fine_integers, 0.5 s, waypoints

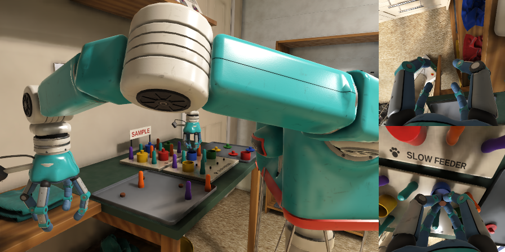R 364 -455 69, 1 0 -100, -86 -51 0, 11, tips 0 -11 122, 12 0 122, 0 14 122, -12 0 122. L 576 244 111, 0 0 -100, 99 13 0, 60, tips 0 37 123, 37 0 123, 0 -37 123, -37 0 123. Base. Camera 289 676 363, 8 -98 -16, -100 -8 1
36406,-45494,6872,-27291,15511,-81,1114,0,-1055,12240,1249,0,12233,0,1399,12223,-1204,0,12235,57553,24431,11143,-20692,-23636,-99,5978,0,3657,12322,3655,0,12292,0,-3661,12311,-3665,0,12320,0,0,0

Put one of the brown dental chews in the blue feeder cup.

36469,-45193,5491,-27289,15511,-83,0,0,-149,11786,-151,200,11433,100,8,11521,96,200,11535,57547,24431,11140,-20692,-23634,-98,5998,0,3727,12328,3726,0,12324,0,-3671,12305,-3674,0,12314,4,-1,1
